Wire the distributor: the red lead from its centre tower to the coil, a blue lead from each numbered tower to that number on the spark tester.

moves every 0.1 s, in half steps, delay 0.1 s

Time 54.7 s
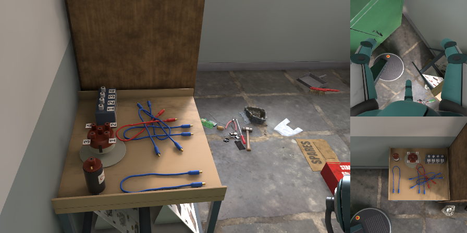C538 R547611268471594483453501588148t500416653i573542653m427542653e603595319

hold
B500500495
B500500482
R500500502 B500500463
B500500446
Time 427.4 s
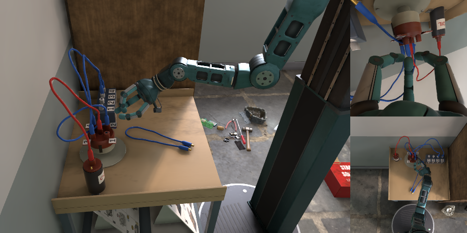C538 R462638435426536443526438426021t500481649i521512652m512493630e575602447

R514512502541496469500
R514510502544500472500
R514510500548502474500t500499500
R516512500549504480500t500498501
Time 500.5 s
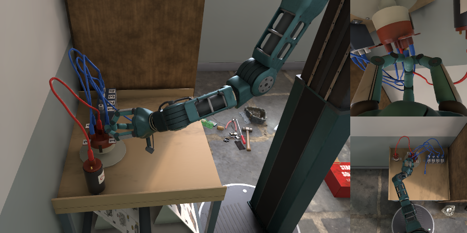C538 R456640418404523513474429435010t500482650i508504647m512493630e564597428

R503518505
Rt500519488i482490486
R504516501t500518489i481489486
R504518501
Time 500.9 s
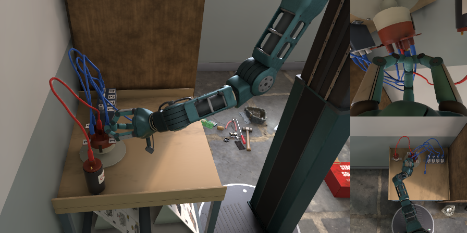C538 R456640419404523513474429435010t500486649i510506648m512493630e563597428

R504520501
Ri480490485
hold
hold
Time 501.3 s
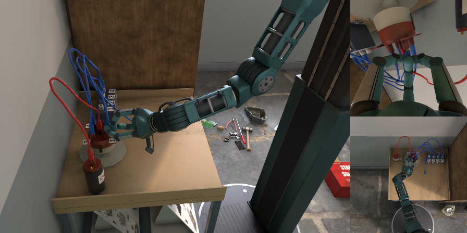C538 R456640419404523513474429435010t500486649i510506648m512493630e563596428

R504520499
R505520497
R503520494
R503520492
R503522492
hold
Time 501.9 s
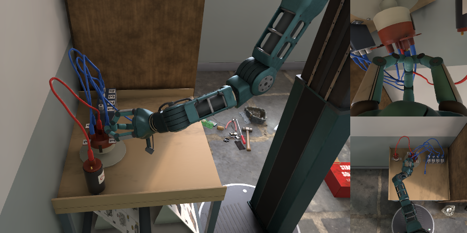C538 R456640418404523514474429435010t500486649i510506648m512493630e563596428

R503524492
hold
R503526492
R503528492
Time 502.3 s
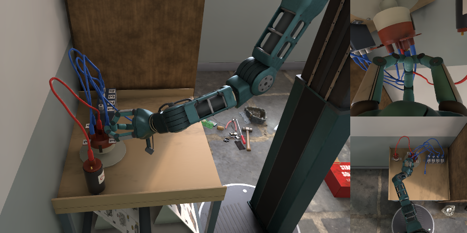C538 R456640418404522514474429435010t500486649i510506648m512493630e562596428

hold
R503530492
hold
hold
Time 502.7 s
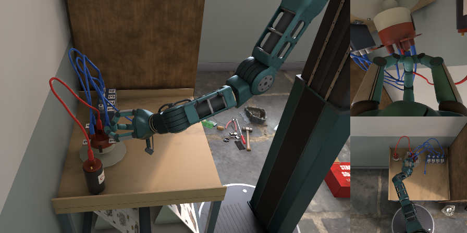C538 R456641419403522514474429435009t500487649i511506648m512493630e562596427

R503530490
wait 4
R503532490
R503534490
hold
